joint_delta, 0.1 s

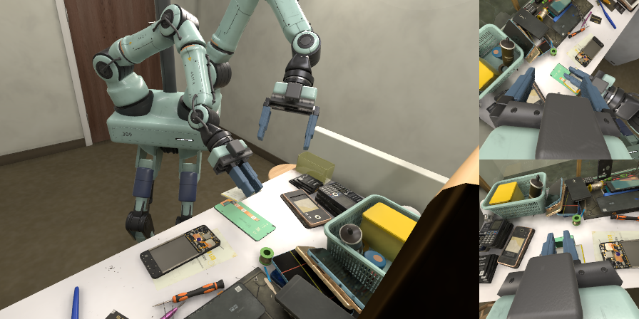R joints -77 74 -44 91 -12 -26 35, 401 334 99, 63 62 -46, 70 -71 0, 18. L joints 60 -1 25 111 41 34 -86, 371 390 220, 62 -17 -76, -27 -96 0, 92. Torso joints 293. Camera 938 299 477, -87 0 -49, -5 100 8

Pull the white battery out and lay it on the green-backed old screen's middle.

R500502503497500502500496 L500500500500499500500500
